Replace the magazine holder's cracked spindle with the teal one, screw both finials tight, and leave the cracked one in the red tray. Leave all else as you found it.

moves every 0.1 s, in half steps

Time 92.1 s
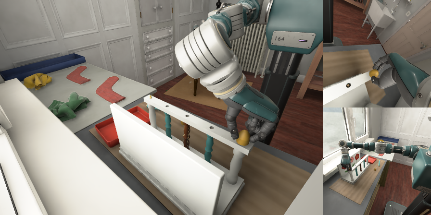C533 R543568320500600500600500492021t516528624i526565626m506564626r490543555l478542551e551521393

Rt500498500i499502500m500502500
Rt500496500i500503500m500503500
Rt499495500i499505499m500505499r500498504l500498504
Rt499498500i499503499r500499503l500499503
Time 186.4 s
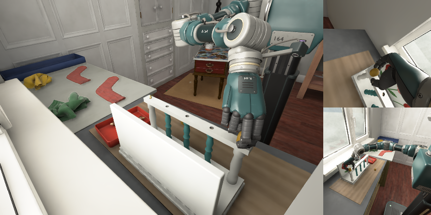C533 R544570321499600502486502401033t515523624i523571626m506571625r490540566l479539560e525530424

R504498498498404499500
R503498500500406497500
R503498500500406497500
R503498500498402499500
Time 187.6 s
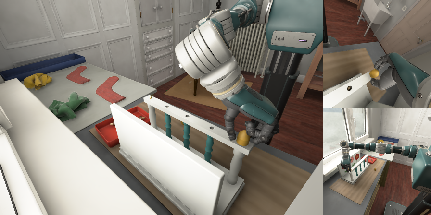C533 R544569320500600500599500483033t515523624i523571626m506571625r490540566l479539560e545525397

R502500504500500500500
R503500502
hold
hold
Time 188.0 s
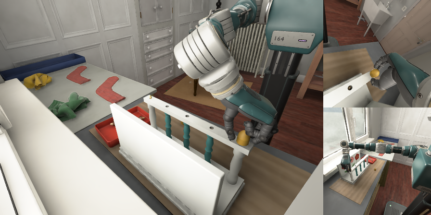C533 R544569320500600500599500483033t515523624i523571626m506571625r490540566l479539560e545525397

Rt500503500i500495500m500497500
R503498502500504500500t500509500i500490500m500491500
Rt500512500i500489500m500488500
R505500504502504501500i500498499m500495500
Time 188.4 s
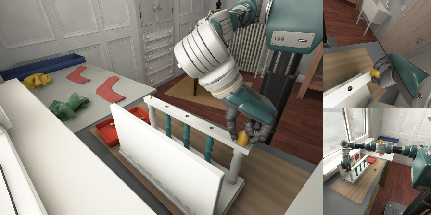C533 R544569320500600500598500481022t515528625i524565627m506564626r490540566l479539560e545525398

R503500502500504503500t501503499i499495498m500499499
Rt502511496i499492497m500496497r500500498l500501498
R503500502500504500500t502514495i499489497m500493496r500500497l501500497
R503500502500508500500r500500497l501500497
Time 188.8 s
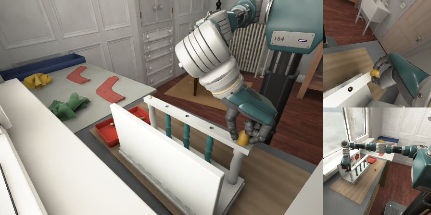C533 R544570320500600501598501478020t515529624i525564626m507564625r490540564l479539557e544526399

R503498502500532500500t502514496m499493498r500500497l501501497e462512537
R503498502500558500500t502515496m499493498r500500497l501500497
R502498504500576500500t502517495i497489497r500500497l500500498
R502498504500586500500t502518494m500492497r500500497l500500498
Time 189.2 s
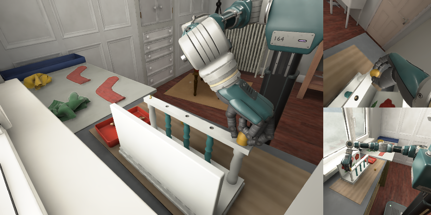C533 R544570321500600501581501441019t515529624i524564626m506564625r490540560l479539554e534530410

R503498502502596501500t503520493i497487496m500491496l500500498e449500577
R503498502500598503500t503519494r500501497l500501498
R502498501499594502500
R502500501499590502500e485490526
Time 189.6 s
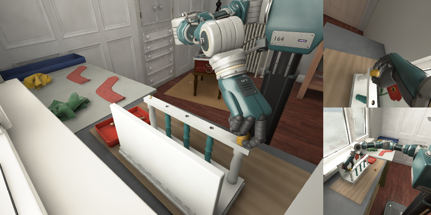C533 R544570321500600501527501404019t515530624i524564626m506564625r490541557l479540552e525528424

R502500501502590501500r499501499l500501499
R503500500502592501500
R503500500500600503500
R503500500500608503500r500502499
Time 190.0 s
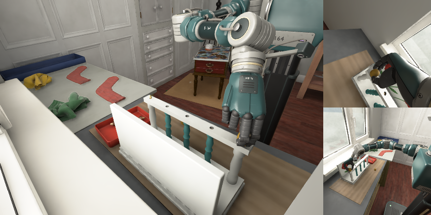C533 R544570321500600501470501405019t515530624i524564626m506563625r490541557l478541551e525526423

R503500500502614501500
R503500500502616501500m500492497e549492422
R503500500500586503500t501509498i499494499m500496499r500499500
R503500500500542503500t500501500i500501500m500501500
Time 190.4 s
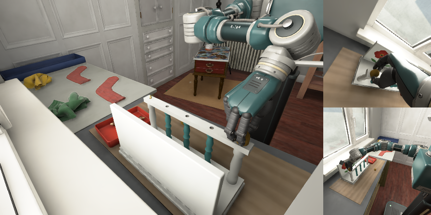C533 R544570321499600501412500453020t515529624i524564626m506563625r490542556l478541551e533524411

Rt501499500i500502500m500501500
R502500501t501499500i500502500m500502500
Rt501499500i500502500m500502500
Rt500498500i500503500m500504500
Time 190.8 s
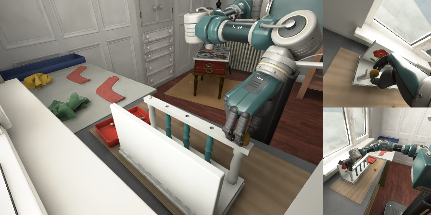C533 R544570321499600501411500454025t515526625i524567626m506566625r490542556l478541551e534524410

R503500500500498500500t500497500i500503500
hold
R504498501500490500500t500499500i500502500r500499504l500500502
R504498501500452500500m500501500l500499503
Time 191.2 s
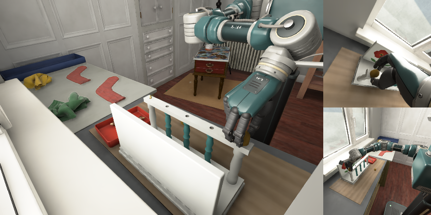C533 R544570321499600502414500449030t515524625i524570626m506568625r490541558l478541552e533524410

R502498501501410498500i500500499l501497504e459502561
R498498503501390498500r500499505l501498505
R499498502498388499500l500500503e465504563
R503500500497396498500r500500504l500500503e476500545
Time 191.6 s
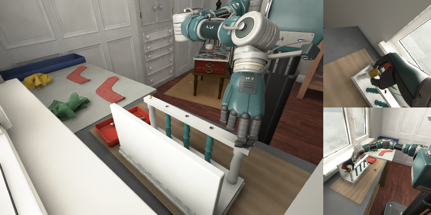C533 R544570322499600502472502404030t515524625i524569625m506569625r490540564l478539557e525525422

R504498498497404498500r500500502
R504496498498408499500r500500502l500500502
R503498500498408499500
R503498500498408499500
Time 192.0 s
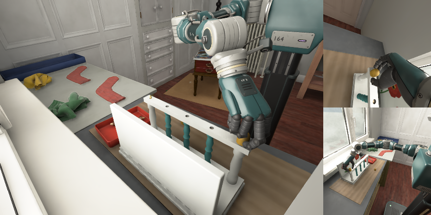C533 R544570321499600502536502407030t515524625i524569625m506569625r490540566l478539559e525527424

R503498500498404499500l501500500
R503498500498400499500
R504500498498406499500t500506499i500496500m500495500
R506500499498418499500t500511499i500490500m500489500
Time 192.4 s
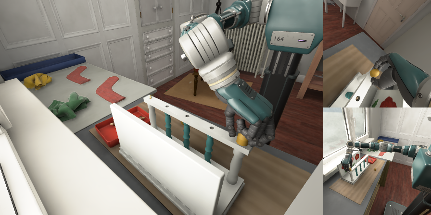C533 R544570321500600501586501448025t515527624i524567625m506566625r490540566l479539559e532529412

R504500501497428500500t500504499i499500500m500499500
R502498501497436500500t500508498i499498499m500499498r500500498l500500499
R503498502500460500500t501516495i498495498m500496497r500500497l500500497
R506498502502486501500t501518495i499491498m500492497
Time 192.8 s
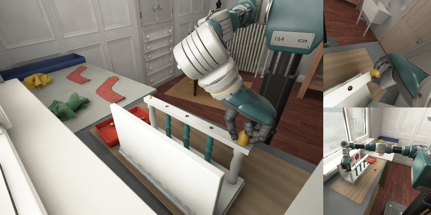C533 R543570320501600500598499482021t516530624i524566625m506565624r490540564l479539558e545525398

R505498504500502503500i499492498r500500497l501500497
R503498502500510503500t501518494i499491497m500492497r500500497
R503498502500532503500l501501498e462512537
R503498502500556503500r500500497l500500498
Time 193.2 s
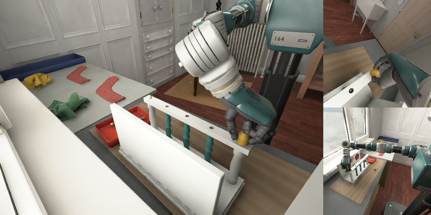C533 R544570321499600501595501468019t515530624i524565625m507564624r490540561l479540555e541526401

R502496504500570500500i499492498l500500498
R503496502500582500500e441514581
R503498502499594502500m499492497r500501498l500501498
R503498502499598502500
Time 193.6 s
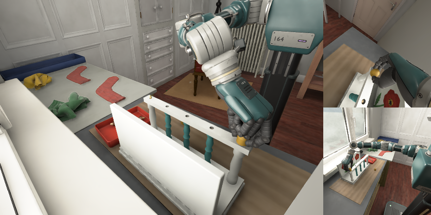C533 R544570321499600501560501420019t515531624i524565625m506565625r491540558l479540552e528529418

R503498500500594500500
R503498500500592500500t502517495r499501499l500501499
R503498500500590503500
R503498500500590503500
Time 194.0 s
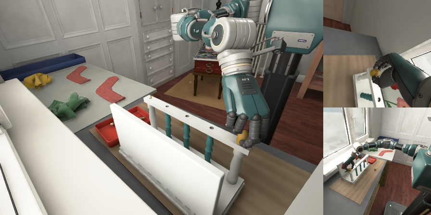C533 R544570321499600501508501400019t515531624i524565625m506565625r490541557l478541551e524525426

R501500498500594500500r500501499
R501500498500602500500
R501500498500610500500
R501500498502614501500
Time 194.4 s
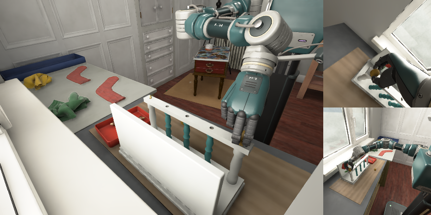C533 R544570321500600501434501425019t515530624i524565625m506564624r490542556l478541551e527523419

R501500498500602503500t501512497i499495499m500495499r500501500
R500498500500562503500t500503499i500499500m500499500r500501500e532494454
Rt501500500i500501500m500501500r500499500
Rt501499500i500502500m500502500r500499500
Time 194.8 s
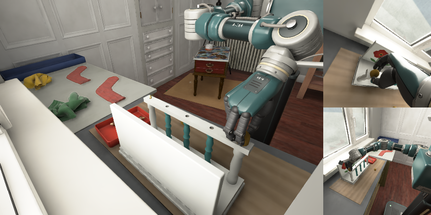C533 R544570321499600501411499454023t514527624i524565625m506565625r490542556l478541551e533522410

R502500501t501500500i500503500m500503500
Rt500499499i500504500m500503500
Ri500501500
hold
hold
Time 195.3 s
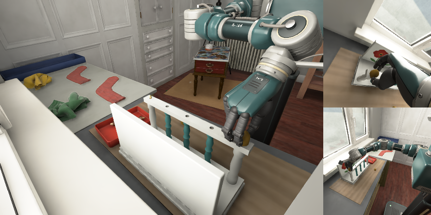C533 R544570321499600501411500454027t515525624i524568625m506568625r490541556l478541551e533522410

Rt500501500
R506500499
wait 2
Rt500499500i500501500r500499502l500499501
R502498501500498500500
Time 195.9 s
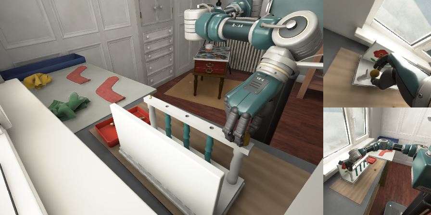C533 R544570321499600501411500454027t515526624i524568625m506568625r490541557l478541552e533522409

R503498500500468500500l500499501
R503500500501424498500m500501500r500500502l501499505
R502500501501396498500r500501505e457508567
R500498503498388499500t500499500i500501500r500500504
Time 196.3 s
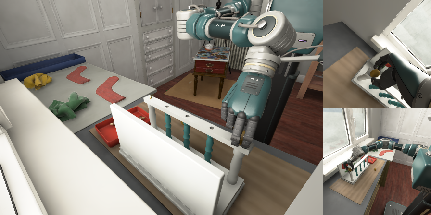C533 R544570321499600503447502415028t515525624i524568625m506569625r490541561l479539556e528523418

R502498501498394499500l500500502e473498550
R503498500498402499500t500499501r500500502l500500502
R502496497497410498500m500501501
R503500500497412498500r500500502l500500502
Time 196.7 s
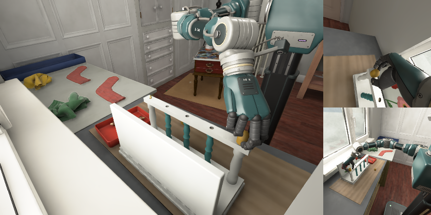C533 R544570321500600502512502401031t514524625i524569625m506569625r490541564l479539558e524524425

R503498500498412499500r500500502
R503498500498410499500
R504498498498404499500
R504500501498402499500t500504500i500499501m500497500
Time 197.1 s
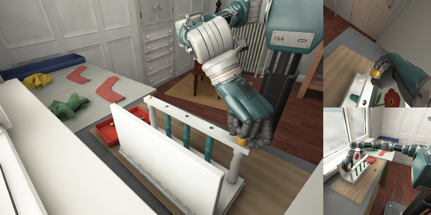C533 R544570321500600501570501429030t515524625i524569625m506570626r490541566l478539559e528529418

R506498499497410500500t500507500i500493501m500491500r500499501
R504500501499422502500i499489500
R503500500499430502500t500501499i499493499
R503500500500446500500t500505499i499497499m500498499
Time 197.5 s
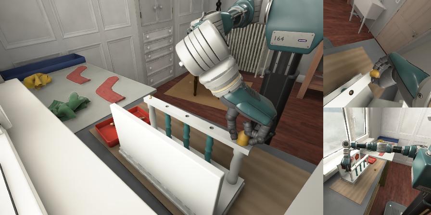C533 R544570320500600500597500475021t516526625i524563626m506562626r490540567l478539559e540526402

R504500501500472500500t501514496i499495498m500495497r500500498l501500498
R502498501t501522493i499492497m500493496r500500497
R502498501500502503500t500524492i499491497m500492496l501500497
R503498502500516503500t500522493i498490497r500500497
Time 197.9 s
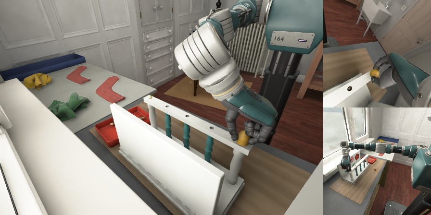C533 R544570320500600501598500481019t516529624i524563625m506562625r490540564l479539557e545524397

R503498502500542503500i498489497r500500497l500500498e445514556
R503496502500562503500r500500497l500500498
R503496502500574500500r500500497l500500498
R502498501500584500500
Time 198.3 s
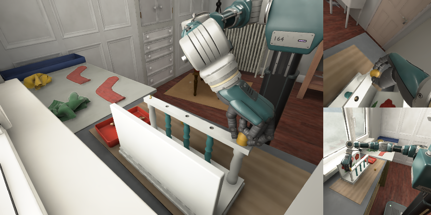C533 R544570321500600501580501440019t514529624i524563626m506562625r491540560l479539554e533528411

R503498502500594503500i498490497r500500497l500501498e449494577
R503498502500596503500
R504498501500592500500
R503498500500588500500t503521493m499490496r499501499l500501498
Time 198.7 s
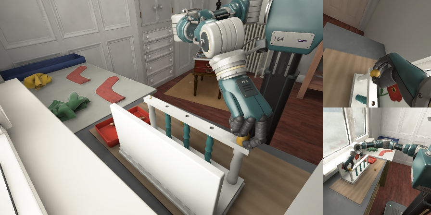C533 R544570321500600501527501404019t514529624i524563626m506563625r491540558l479540553e525525424

R502500501502588501500e496498509
R502500501500590503500
R502500501502596501500t504520493r500502499l500501499e511502478
R503500500502604501500
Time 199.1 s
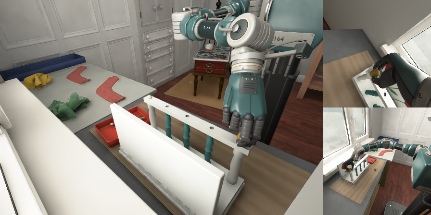C533 R544571321500600501464501407018t515529624i524563626m506562625r490541557l478542551e525524424

R503500500502612501500
R504500501502614501500
R504500501502594501500t501512497i499494498m500495498
R504498501502552501500t500501500i500499500m500499500
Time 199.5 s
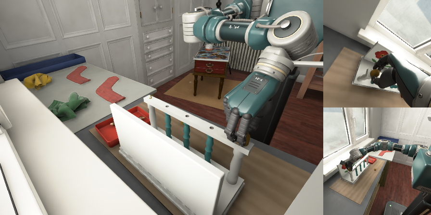C533 R544570321499600501412500452019t515529624i524563626m506562625r490542556l478542551e532524411

Rt500499500i500501500m500501500
Rt501499500i500502500m500501500
Rt501499500i500502500m500502500
R503500500t500498500i500503500m500502500
Rt500496500i499505500m500505500r500498502l500499501
